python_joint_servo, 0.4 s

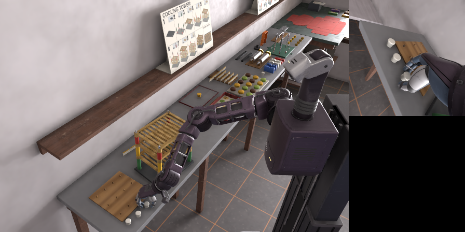R joints 72 10 -114 70 36 -55 95, 571 10 12, 0 0 -100, 100 -7 0, 29, tips 13 18 104, 20 61 105, 5 60 105, -8 34 55, -18 33 50. Torso joints 745. Base. Camera 431 783 1090, 3 -79 -61, -100 -4 1
arm.servo_j([1.251, 0.172, -1.984, 1.223, 0.632, -0.953, 1.665])
arm.gripper.move(0.029)
arm.move_thumb(0.013, 0.018, 0.104)
arm.move_index(0.020, 0.061, 0.105)
arm.move_middle(0.005, 0.060, 0.105)
arm.move_ring(-0.008, 0.034, 0.055)
arm.move_little(-0.018, 0.033, 0.050)
torso.move(0.745)
base.move(0.000, 0.000, 0.000)

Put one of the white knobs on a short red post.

arm.servo_j([1.252, 0.173, -1.984, 1.225, 0.632, -0.954, 1.665])
arm.gripper.move(0.017)
arm.move_thumb(0.013, 0.024, 0.104)
arm.move_index(0.020, 0.054, 0.105)
arm.move_middle(0.005, 0.053, 0.105)
